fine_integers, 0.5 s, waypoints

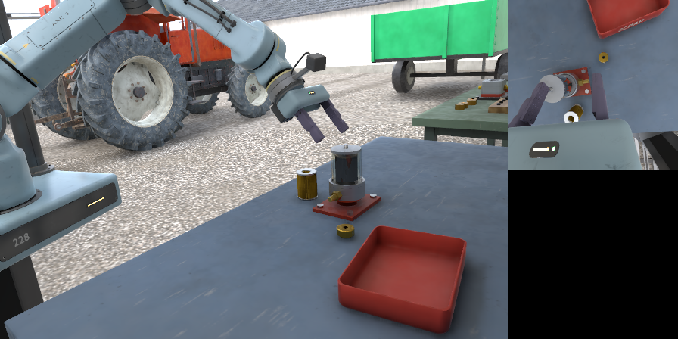R 675 198 171, 61 -21 -77, -32 -95 1, 72. Base. Camera 850 -453 324, -41 86 -30, 91 40 -9
67457,19754,17101,28074,-4499,10212,7199,0,0,0

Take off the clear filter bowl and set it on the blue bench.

64247,25090,14470,27495,295,15192,7200,9,-3,-3
